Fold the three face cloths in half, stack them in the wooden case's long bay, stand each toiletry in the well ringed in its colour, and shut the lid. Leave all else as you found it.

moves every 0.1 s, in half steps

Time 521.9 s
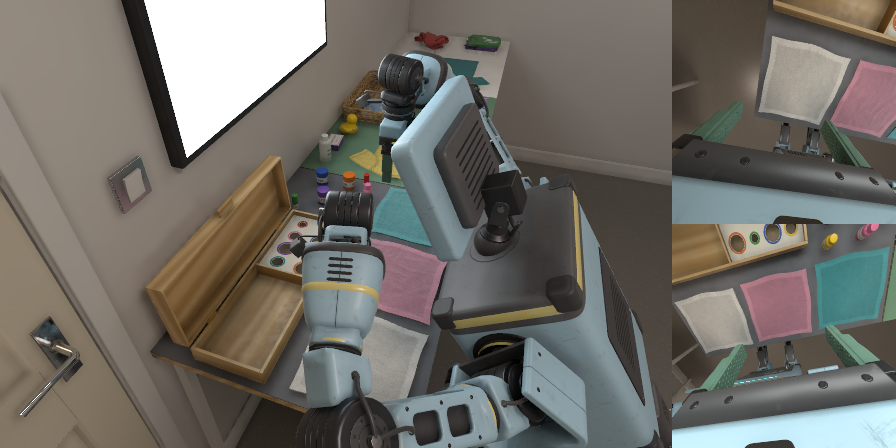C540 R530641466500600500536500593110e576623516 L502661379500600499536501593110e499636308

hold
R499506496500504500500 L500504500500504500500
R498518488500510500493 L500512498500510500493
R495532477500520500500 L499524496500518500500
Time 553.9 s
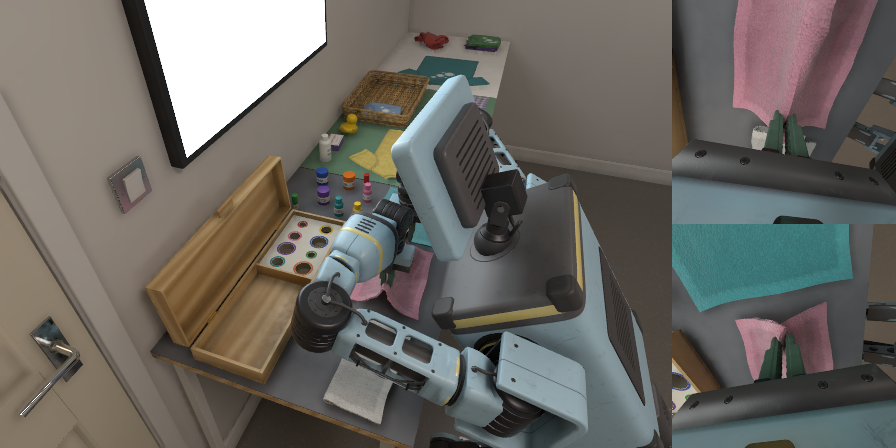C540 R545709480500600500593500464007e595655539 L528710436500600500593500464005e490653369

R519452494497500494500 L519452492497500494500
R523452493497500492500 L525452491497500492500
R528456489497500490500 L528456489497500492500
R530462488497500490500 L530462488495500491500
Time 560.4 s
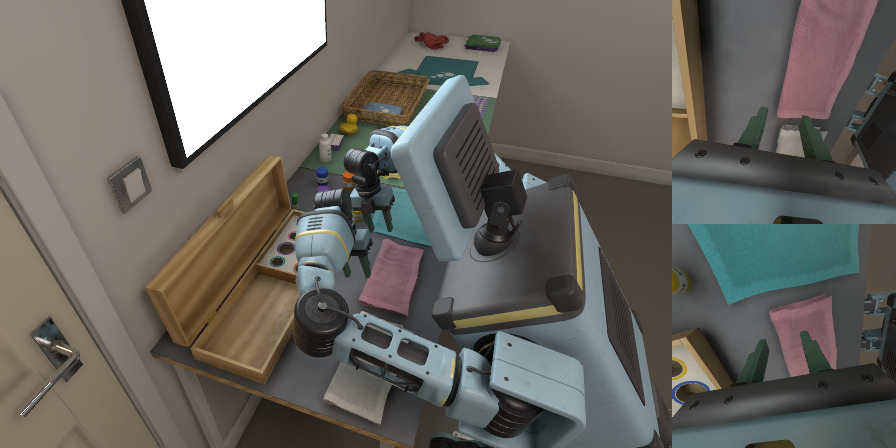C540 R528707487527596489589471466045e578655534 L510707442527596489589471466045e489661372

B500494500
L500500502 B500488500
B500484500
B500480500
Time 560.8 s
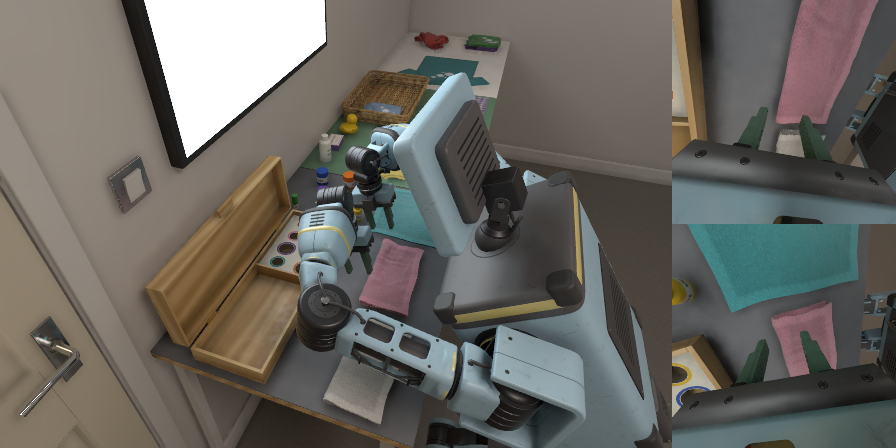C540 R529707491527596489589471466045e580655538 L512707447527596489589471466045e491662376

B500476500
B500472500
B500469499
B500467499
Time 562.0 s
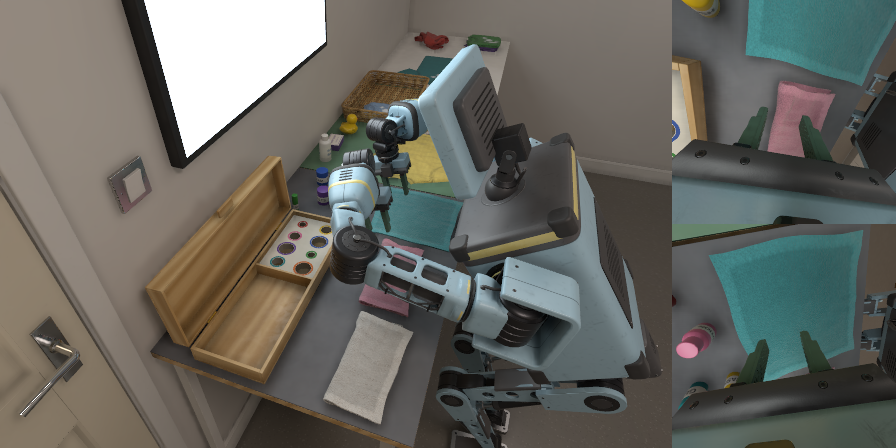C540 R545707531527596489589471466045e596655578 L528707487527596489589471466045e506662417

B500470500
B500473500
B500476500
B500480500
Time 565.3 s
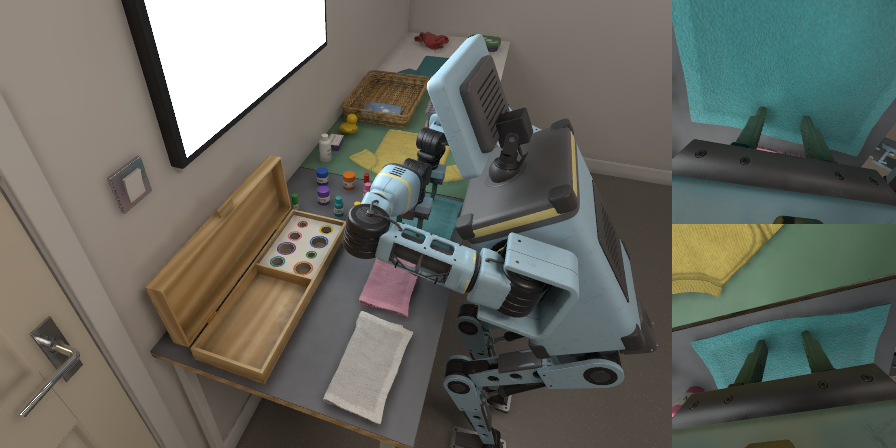C540 R569724546500600500593500464048e622663601 L551725502500600501593500464048e513662435

R500504500
hold
hold
R500504500500500500494 L500504500500500500494
hold
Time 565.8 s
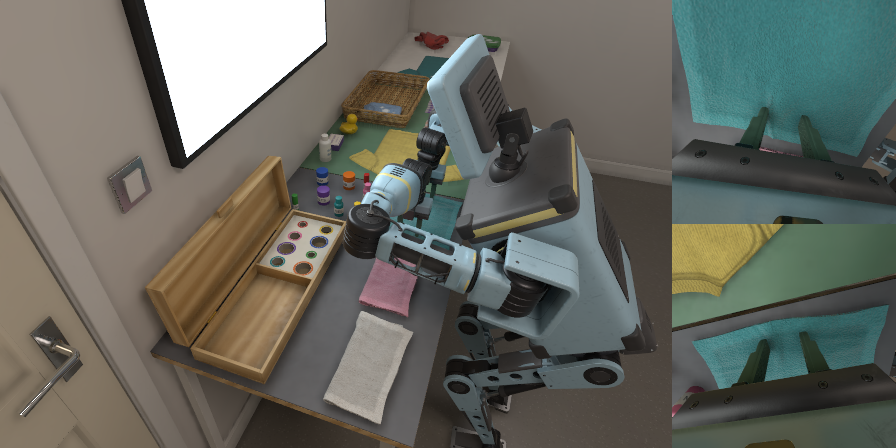C540 R569724546500600500593500464042e622663601 L551725502500600501593500464042e513662435

hold
hold
R500504500500500500490 L500504500498500500490
R500504500500500500490 L500504500498500500490
R500504500500500498503 L500504500500500500503
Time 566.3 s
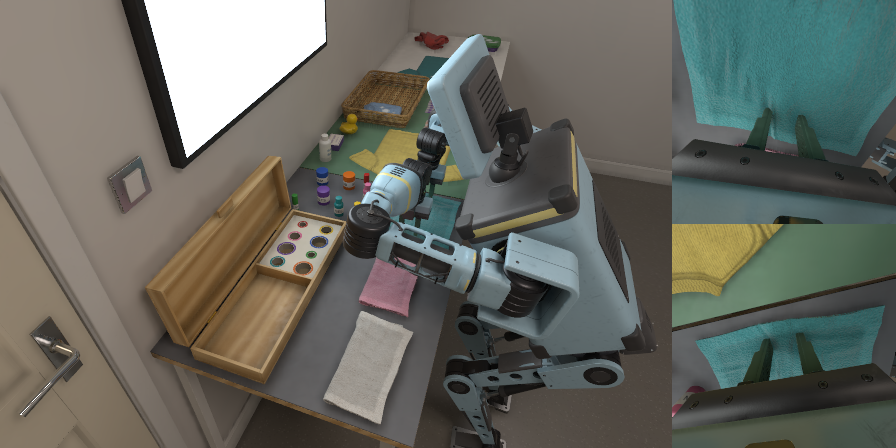C540 R568724546499600500593501464033e622663601 L551725502500600500593500464033e513662435

hold
hold
R502504500498500500490 L500502500500500500490
R500504500498500500490 L500504500500500500490
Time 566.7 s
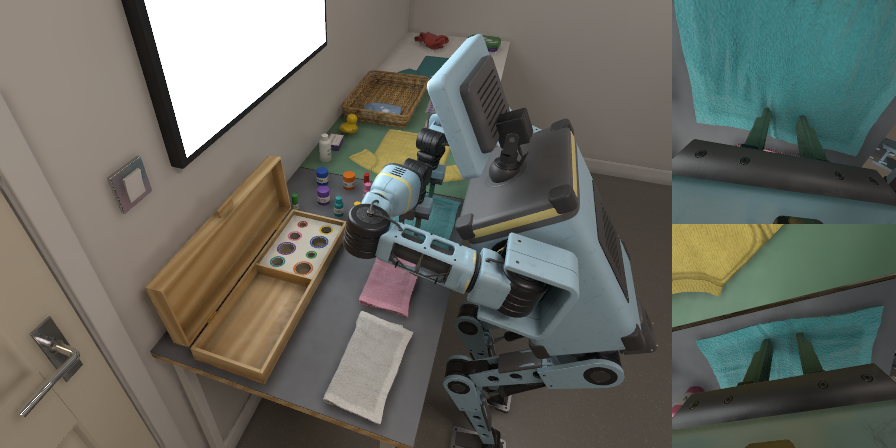C540 R568724546500600500593500464027e621663601 L551725502500600501593500464029e513662435

R500504500500500500500
R502504500500500500503 L498502500498500500503
hold
L500504500500500500500
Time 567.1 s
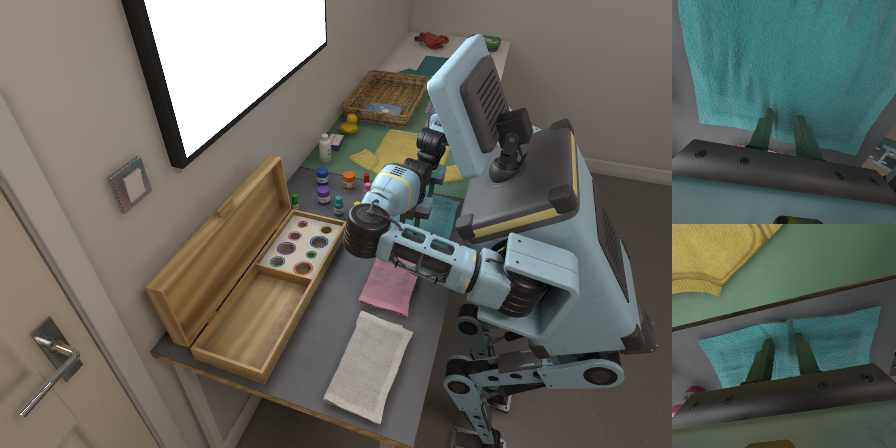C540 R569724546500600500593500464029e622663602 L551725502500600500593500464029e513662435

hold
R500504502500500498490 L500504500500500500490
R500504502500500498490 L500504500500500500490
hold
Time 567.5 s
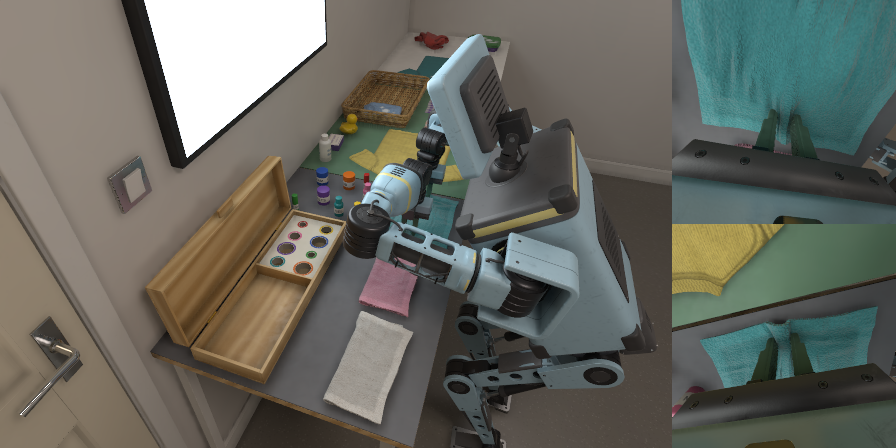C540 R568724546500600500593500464019e621663601 L551725502500600500593500464019e513662435

R502504500500500500503 L498502500500500500503
R502504500500500500495 L498504500498500500495
hold
L500504500500500500494
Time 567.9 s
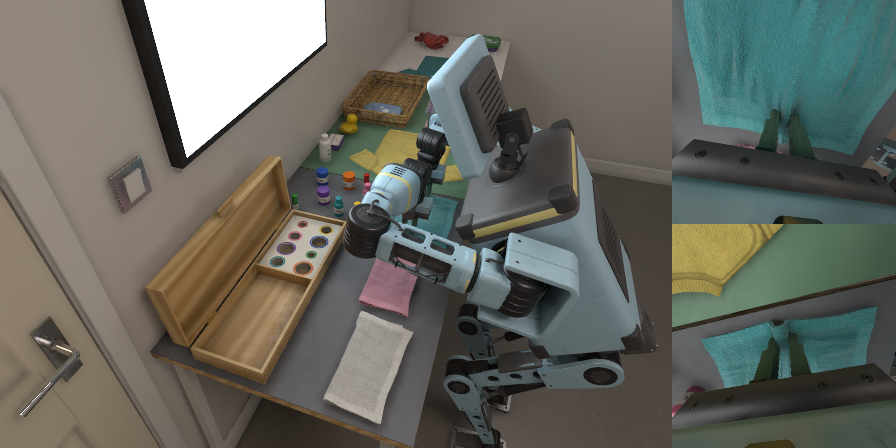C540 R568724546500600500593500464015e622663602 L551725502500600500593500464015e513662435

hold
hold
R500504500500500500493 L500504498500500500493
R500504500500500500493 L500502498500500500493
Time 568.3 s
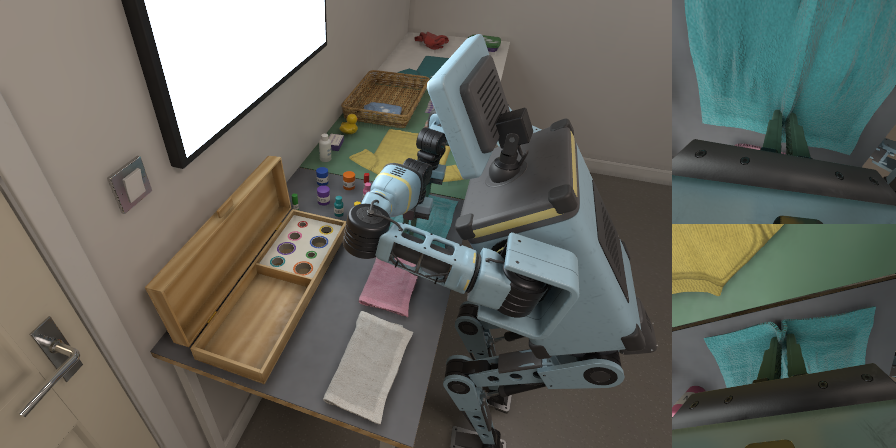C540 R568724546499600500593501464008e622663602 L551725502500600501593500464006e513662435

R502504500 L498504500
L498504500
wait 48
R502492500 L498492500
R502480500 L498480500
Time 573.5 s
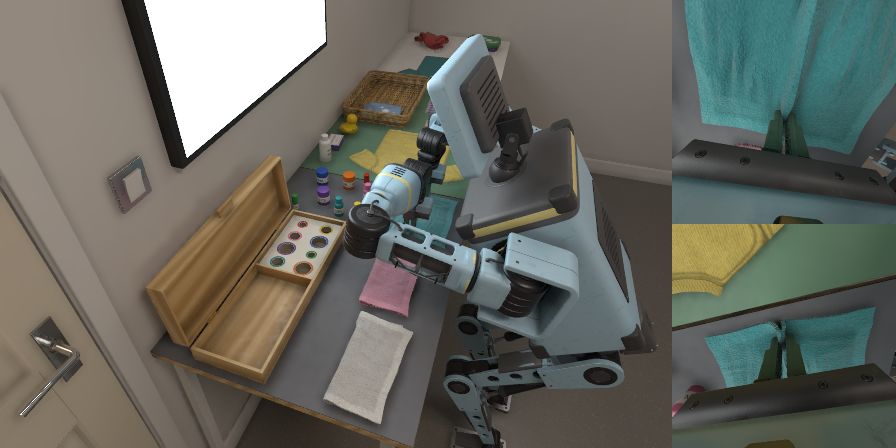C540 R569723546499600500593501464008e622663602 L551724502500600501593500464006e513662435

R500466500 L498464500e502474496
R500452500500500500495 L500452500
R500448502 L500446500
R498448502e501474494 L498446500
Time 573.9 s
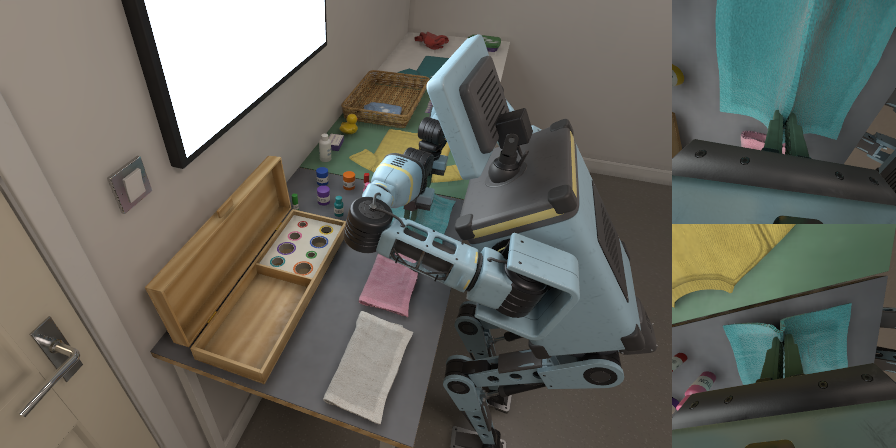C540 R569714546499600500593501464004e623660601 L551715502500600501593500464006e514657434

R496448501 L498448500
R498446502 L496446500
R496446501 L496446501
R494446501 L494446501
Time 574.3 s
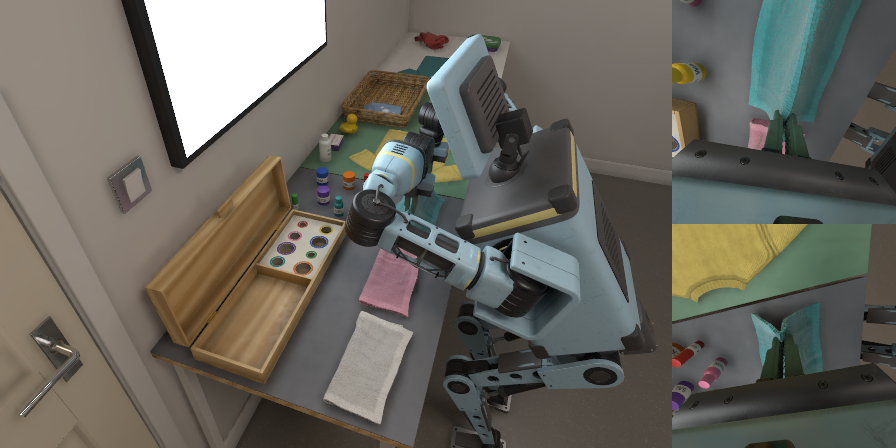C540 R568703546499600500593501464004e623655600 L550703502500600501593500464006e515651433

R492448503 L494450501e508470497
R492452503e489488495 L492452503
R489456505e486496496 L487454504
R485460508e487490494 L483458506
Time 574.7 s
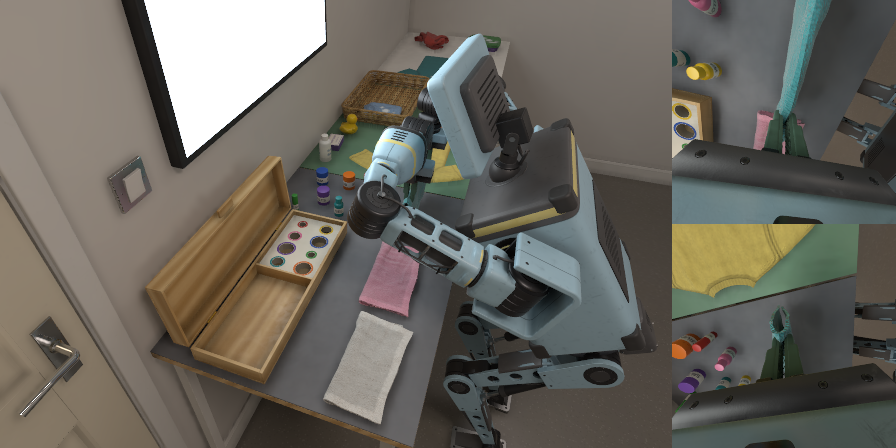C540 R566692547499600500593500464004e621652599 L548692503500600501593501465006e517645433

R477460509502500502500 L477462509500500502500
R468462512503500506500 L470462510501500506500
R460466515503500508500 L462466513503500508500
R456468517503500508500 L456468515503500508500
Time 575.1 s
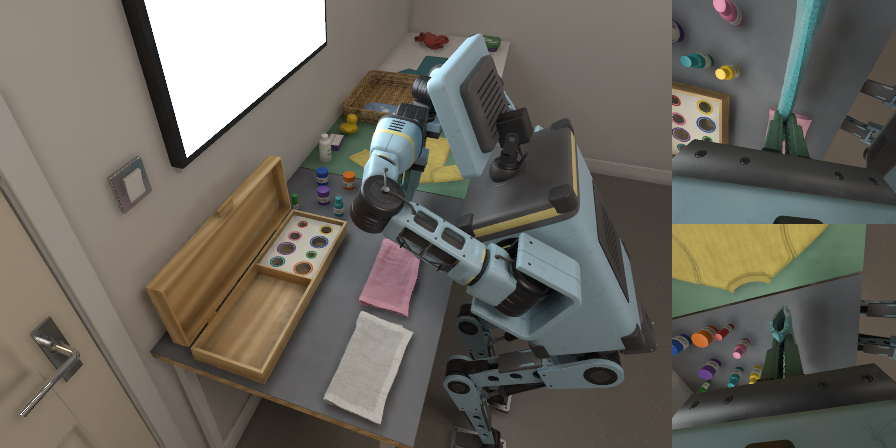C540 R559684549496600501593504464004e617649598 L542684505496600502593504465006e518642433

R462476515503500506500 L460474513503500508500
R472484511503500506500 L470482510
R485492506 L485492506
R496496503502500502500 L496498501500500502500
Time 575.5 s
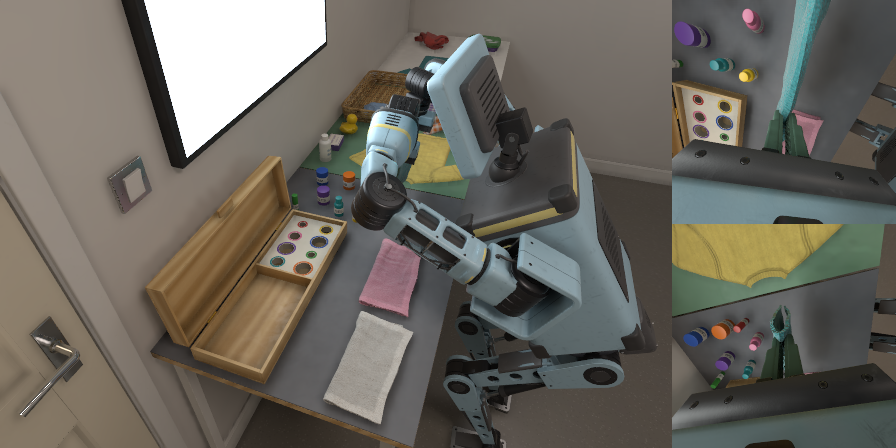C540 R553680552492600503593508464004e615647597 L535680508493600503593508465006e519640433

hold
hold
hold
hold
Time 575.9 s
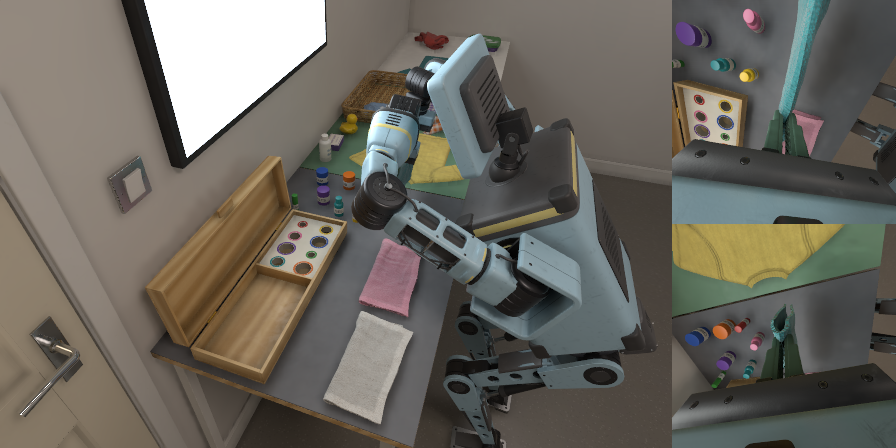C540 R553679552492600503593509464004e615647597 L536680508492600503593509464006e519640433

hold
hold
B500501500
B500505500
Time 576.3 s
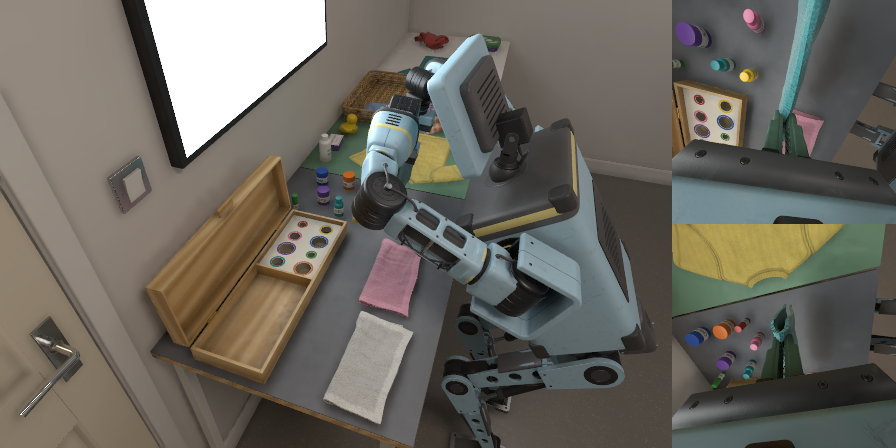C540 R553679552492600503593509464004e615647596 L536680508492600503593509465006e519640433

B500510500
R498500498 L498500498 B500515500
B500519500
B500523500
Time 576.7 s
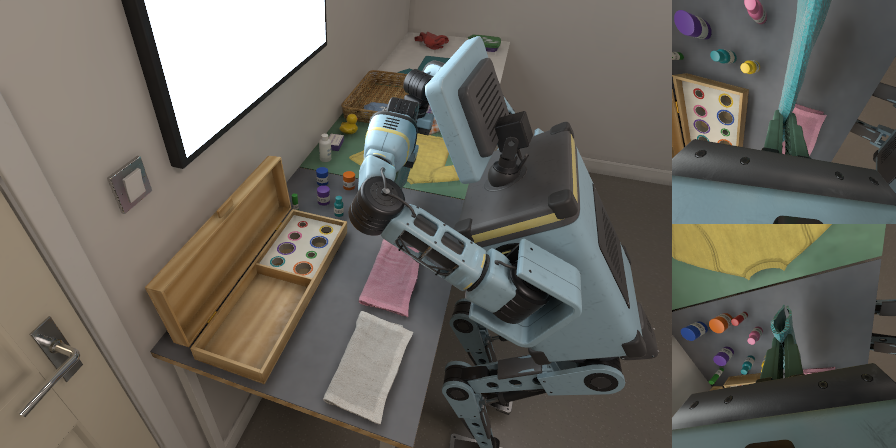C540 R551680546492600503593509464004e613647591 L533680502492600503593509465006e517640428

B500527500
B500530500
B500533500
B500535500
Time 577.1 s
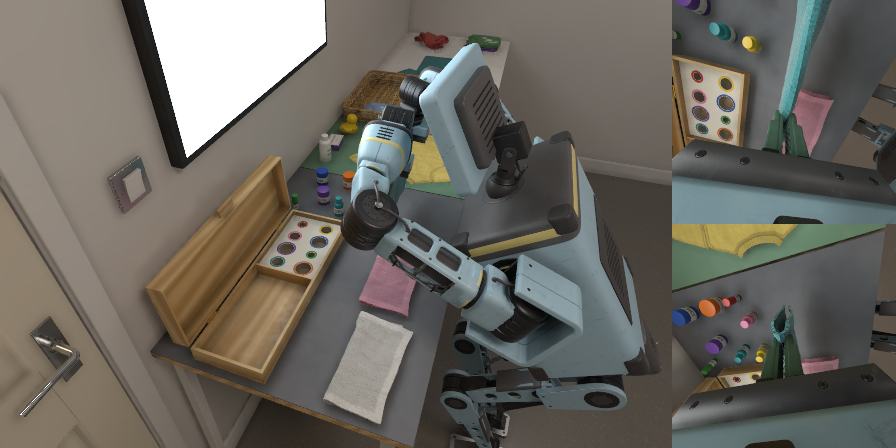C540 R546680534492600503593508464004e608647579 L529680490492600503593509465006e512640416

B500536500
B500537501
B500537501
B500537500
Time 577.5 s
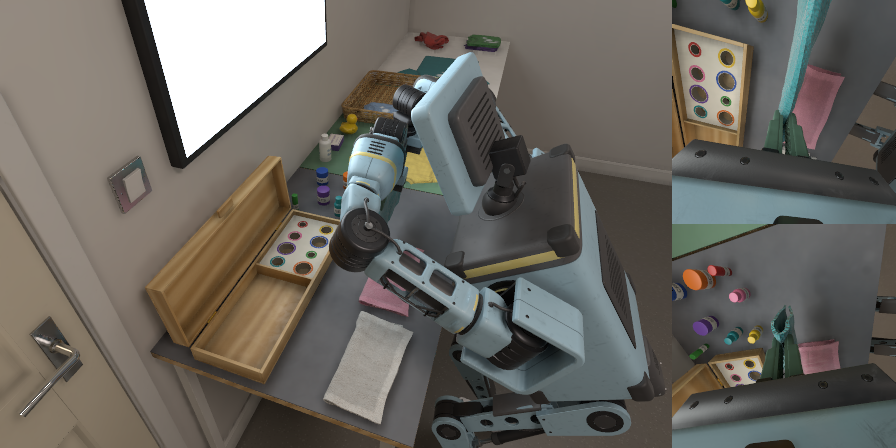C540 R541680521492600503593508465004e602647564 L524680477492600503593509465006e506640401

B500537500
B500536500
B500534500
B500531500
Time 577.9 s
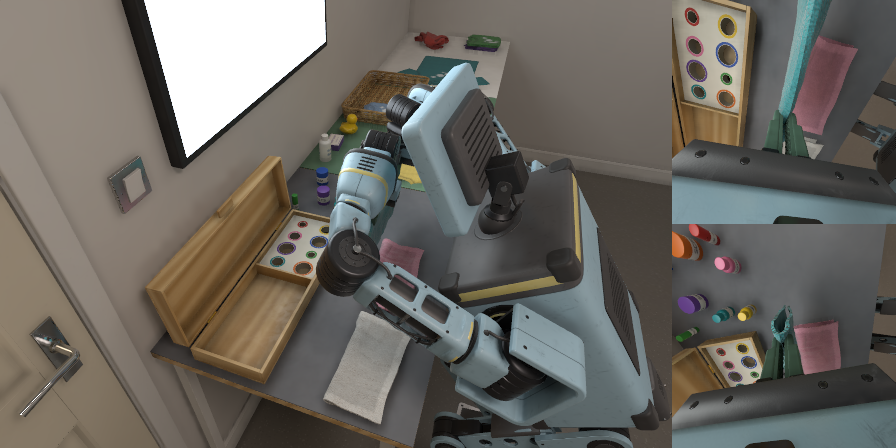C540 R534680505492600503593509465004e596647550 L517680461492600503593509465006e501640386

B500528500
B500525500
B500521500
B500517500
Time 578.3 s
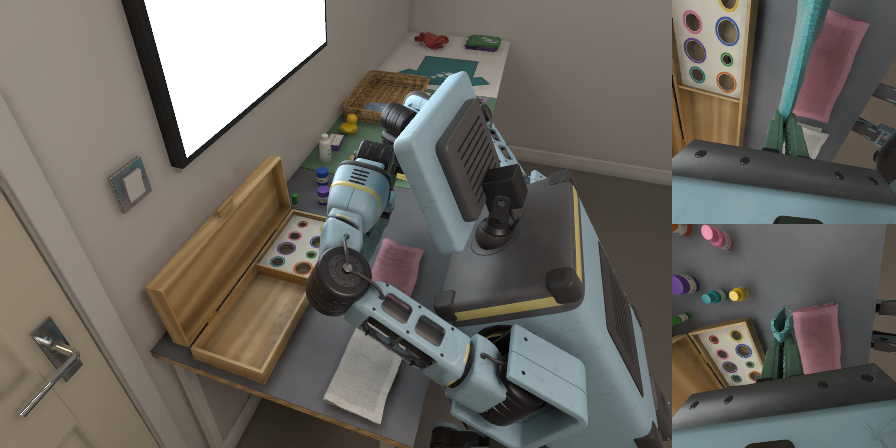C540 R530680494492600503593509465004e592647539 L513680450492600503593509465006e497640376

B500513500
B500509500
hold
hold
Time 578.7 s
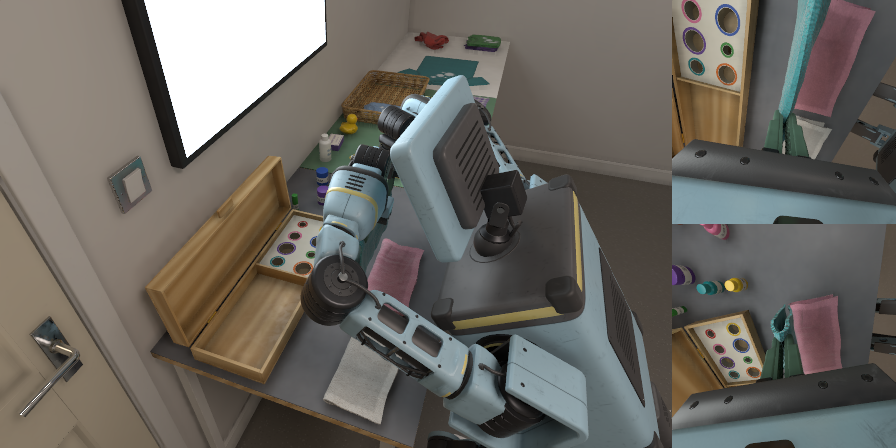C540 R529680491492600503593509465004e591647535 L512680446492600503593509465006e495640372

hold
hold
hold
hold
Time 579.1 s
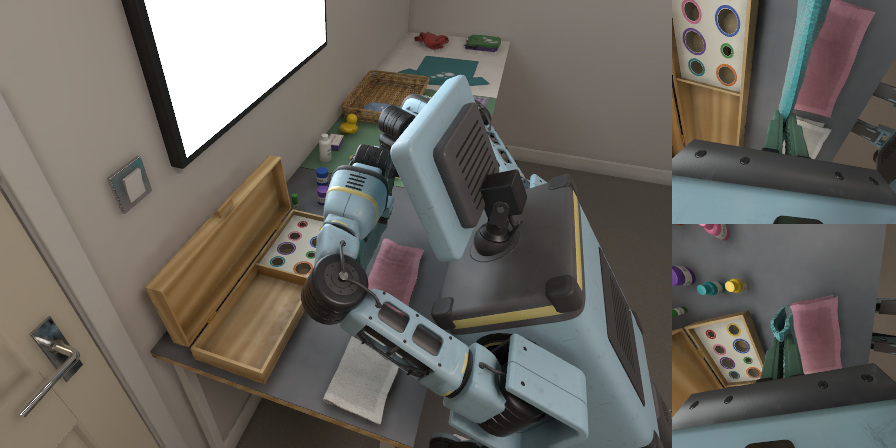C540 R529680491492600503593509465004e591647536 L512680447492600503593509465006e495640373

R498500498 L498500498
R488500484 L488500484
R476498467 L476498467500500502500
R460498449502500502500 L458498446502500502500
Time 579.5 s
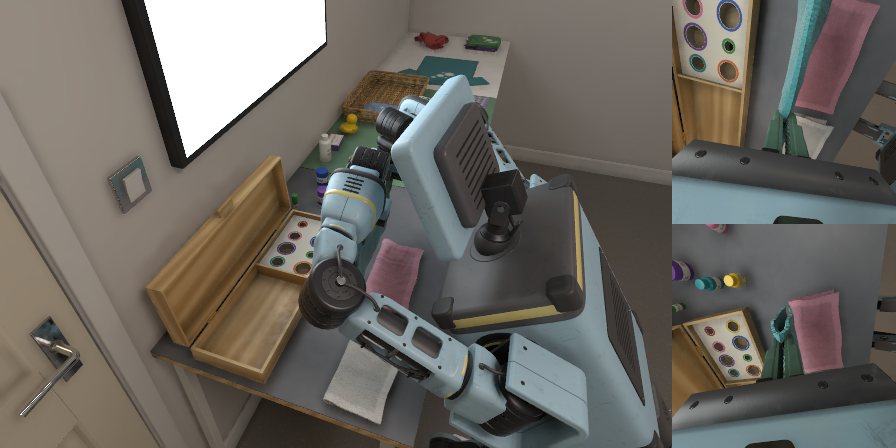C540 R527680487492600503593508465004e587646534 L509680443491600503593509465006e494641369

R448498435501500504500 L448498435501500504500
R442498430501500506500e435474460 L440498430501500504500e479502427
R442498434501500506500 L440496434501500506500
R441496440503500508500 L441496438501500506500
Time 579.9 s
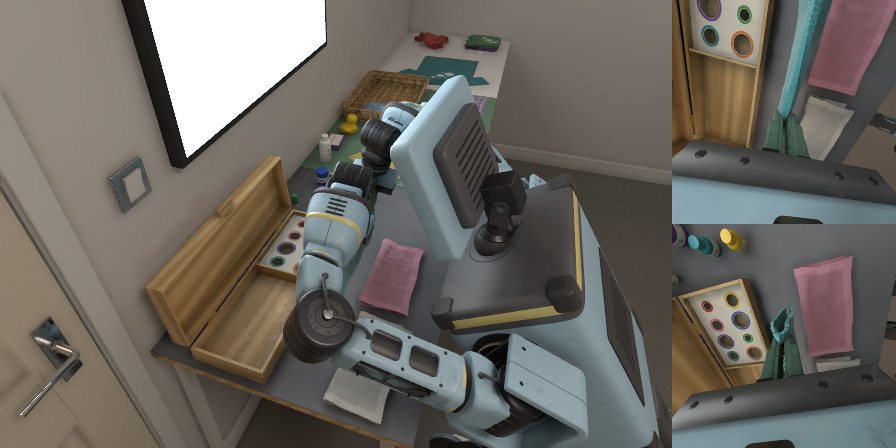C540 R515679473489599504593512465004e573641526 L497680429488599505593513465006e489642353

R438498444503500508500 L439500442501500506500
R438500448503500508500 L438500446501500508500
R437500452503500508500 L438498450503500508500
R437500456503500508500e456488452 L437498454503500508500e499506445
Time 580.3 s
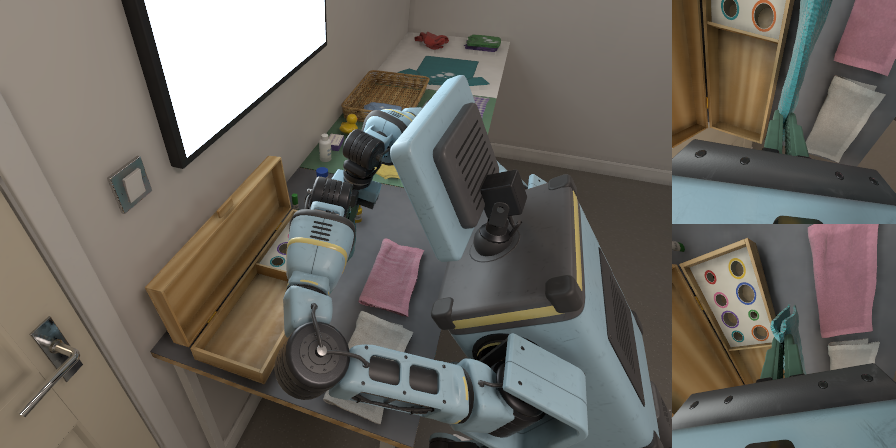C540 R503679463485599506592517465004e560639516 L486679419484598506592517465006e487645340

R437500458503500510500e460488453 L437500458503500508500
R438498462505500511500e464490453 L438498462503500510500
R438498466505500511500 L438500464503498510500
R435498470505500511500 L436500468503498510500
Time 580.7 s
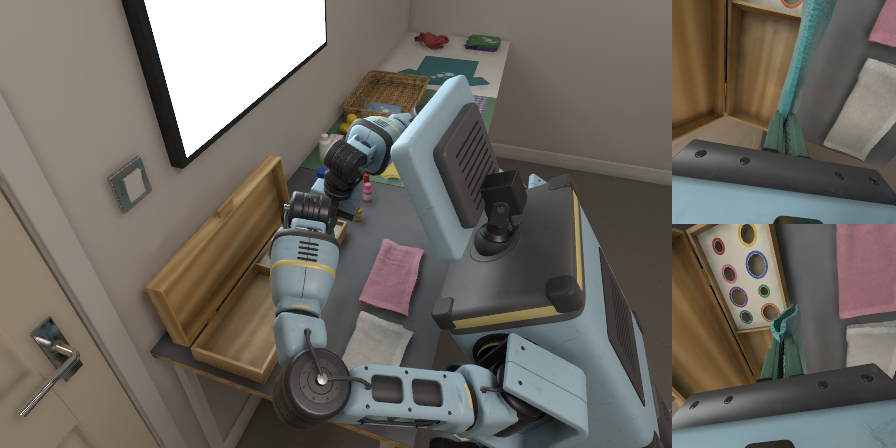C540 R488679453478597509591524466004e551637505 L471679409477597509591525466006e487647330

R431500473504500513500 L433500469503500510500
R426500477504500515500 L429500473504500513500
R424500478506500517500 L424500476504500515500
R422502482506500517500 L422500480506500517500
